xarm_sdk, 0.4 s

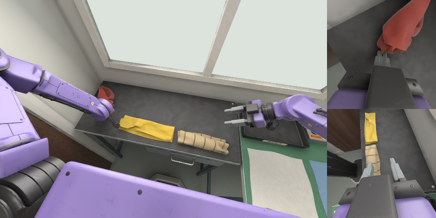R 444 -200 968, 2 76 -65, 100 -2 0, 49. L 417 412 819, 31 40 -86, 78 -62 0, 2. Base. Head 12 58. Camera 117 14 1478, 52 11 -85, 21 -98 0
right.set_servo_cartesian([443.9, -200.2, 967.5, -179.8, -49.8, 88.5])
right.set_gripper_position(441)
left.set_servo_cartesian([416.8, 412.1, 819.2, -179.8, -30.3, 51.3])
left.set_gripper_position(19)
base.move(0.0, 0.0, 0.0)
head.move(12.1, 58.1)

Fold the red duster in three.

right.set_servo_cartesian([443.9, -200.1, 967.7, -179.8, -49.8, 88.5])
left.set_servo_cartesian([429.5, 406.5, 851.1, -180.0, -28.4, 49.1])
left.set_gripper_position(0)
